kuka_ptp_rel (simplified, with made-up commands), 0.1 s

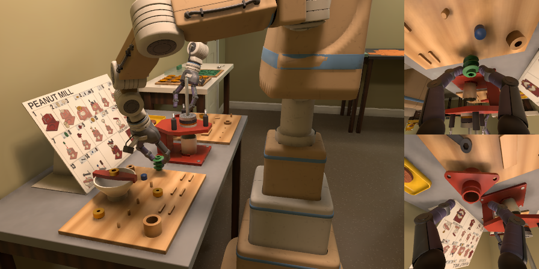R joints 90 38 -111 100 -43 -5 -1, 441 -175 125, 21 37 -91, -87 49 0, 64, tips 0 -40 146, 0 40 146. L joints 86 28 -122 77 -38 22 -48, 413 176 61, -10 -42 -90, 97 -23 0, 27, tips 0 21 146, 0 -22 146. Torso joints 521. Base. Camera 64 969 478, 23 -90 -37, -97 -24 -2

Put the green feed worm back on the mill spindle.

R: GRIP(64.0)
L: PTP_REL {A1 0.91, A2 0.56, A3 0.32, A4 1.18, A5 -0.66, A6 -0.06, A7 0.40}
L: GRIP(11.9)
